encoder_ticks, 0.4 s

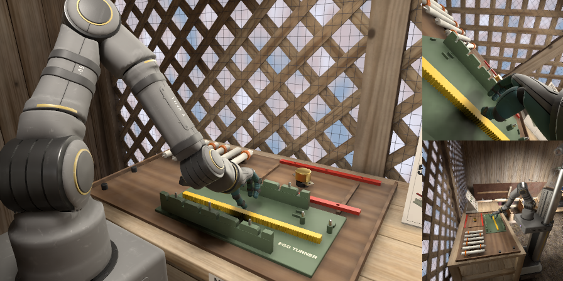R joints -37 38 -59 144 -33 -55 39, 443 -91 918, 33 -5 -94, 94 1 33, 25, tips 12 21 104, 18 58 105, 3 58 105. Torso joints 593. Base. Camera -118 -438 1300, 74 59 -34, 61 -79 -4
1623,2477,1376,3683,1669,1417,2486,25,12,21,104,18,58,105,3,58,105,593,0,0,2048

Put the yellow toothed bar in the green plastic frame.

1678,2508,1419,3680,1699,1315,2485,26,12,20,104,18,59,105,3,58,105,593,0,0,2048
